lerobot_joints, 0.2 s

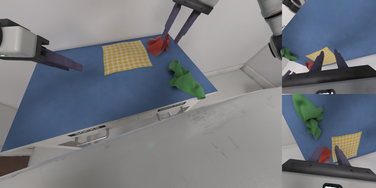R joints 85 56 -54 100 92 -105 63, 491 -275 918, 22 20 -96, 30 92 26, 52. L joints 122 54 -104 123 97 -63 44, 460 126 903, 41 -33 -85, 48 87 -11, 44. Torso joints 186. Base. Head -19 58. Camera 135 -22 1140, 50 -17 -85, -32 -95 0
{"right_j1.pos": 84.9, "right_j2.pos": 55.6, "right_j3.pos": -53.7, "right_j4.pos": 99.7, "right_j5.pos": 92.2, "right_j6.pos": -105.0, "right_j7.pos": 62.9, "right_grip.pos": 40, "left_j1.pos": 122.4, "left_j2.pos": 53.7, "left_j3.pos": -103.9, "left_j4.pos": 122.8, "left_j5.pos": 96.7, "left_j6.pos": -62.9, "left_j7.pos": 43.7, "left_grip.pos": 34, "t1.pos": 185.6, "forward.pos": 0.0, "left.pos": 0.0, "turn_left.pos": 0.0, "pan.pos": -18.7, "tilt.pos": 58.1}

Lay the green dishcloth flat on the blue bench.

{"right_j1.pos": 87.7, "right_j2.pos": 55.9, "right_j3.pos": -56.1, "right_j4.pos": 94.7, "right_j5.pos": 96.8, "right_j6.pos": -105.7, "right_j7.pos": 65.8, "right_grip.pos": 40, "left_j1.pos": 121.0, "left_j2.pos": 51.5, "left_j3.pos": -103.0, "left_j4.pos": 123.4, "left_j5.pos": 98.2, "left_j6.pos": -58.4, "left_j7.pos": 37.9, "left_grip.pos": 34, "t1.pos": 183.0, "forward.pos": 0.0, "left.pos": 0.0, "turn_left.pos": 0.0, "pan.pos": -18.7, "tilt.pos": 58.1}
